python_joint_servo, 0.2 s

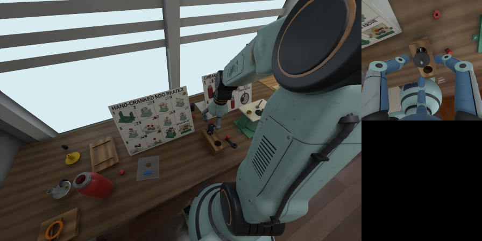R joints 25 6 124 2 46 114, 336 -154 163, 0 0 -100, -77 -64 0, 60, tips 0 -38 146, 33 19 146, -33 19 146. Torso joints 318. Base. Head -25 50. Camera 38 177 666, 58 -27 -76, -42 -91 0
arm.servo_j([0.434, 0.104, 2.170, 0.043, 0.798, 1.984])
arm.gripper.move(0.060)
arm.move_thumb(0.000, -0.038, 0.146)
arm.move_index(0.033, 0.019, 0.146)
arm.move_middle(-0.033, 0.019, 0.146)
torso.move(0.318)
base.move(0.000, 0.000, 0.000)
head.move(-0.437, 0.871)

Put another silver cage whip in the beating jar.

arm.servo_j([0.433, 0.128, 2.181, 0.044, 0.772, 2.000])
head.move(-0.435, 0.872)
